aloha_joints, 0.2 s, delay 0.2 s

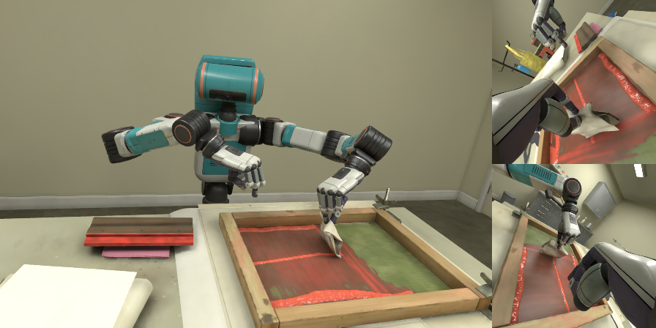R joints 104 36 -68 78 103 -57 -18, 689 -50 136, 18 30 -94, 49 80 35, 0, tips 21 45 80, 18 50 119, 6 37 87, -9 31 78, -20 32 71. L joints 107 27 -69 48 106 -79 -61, 739 141 87, 21 -1 -98, -19 98 -5, 0, tips 13 -39 122, 17 -54 121, 7 -33 70, -8 -29 64, -17 -31 57. Torso joints 211. Camera 1465 -302 504, -90 26 -34, 24 96 10
[1.866, 0.465, -1.212, 0.842, 1.847, -1.380, -1.056, 0.00, 0.013, -0.039, 0.122, 0.017, -0.054, 0.121, 0.007, -0.033, 0.070, -0.008, -0.029, 0.064, -0.017, -0.031, 0.057, 1.823, 0.622, -1.195, 1.362, 1.805, -1.001, -0.307, 0.00, 0.021, 0.045, 0.080, 0.018, 0.050, 0.119, 0.006, 0.037, 0.087, -0.009, 0.031, 0.078, -0.020, 0.032, 0.071, 0.211]

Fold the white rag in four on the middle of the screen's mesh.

[1.920, 0.375, -1.165, 0.572, 1.876, -1.449, -1.200, 0.00, 0.017, -0.057, 0.114, 0.020, -0.037, 0.114, 0.007, -0.032, 0.069, -0.008, -0.029, 0.063, -0.017, -0.031, 0.057, 1.823, 0.622, -1.195, 1.361, 1.805, -1.002, -0.307, 0.00, 0.021, 0.045, 0.080, 0.017, 0.049, 0.119, 0.006, 0.036, 0.087, -0.009, 0.031, 0.078, -0.020, 0.032, 0.071, 0.211]
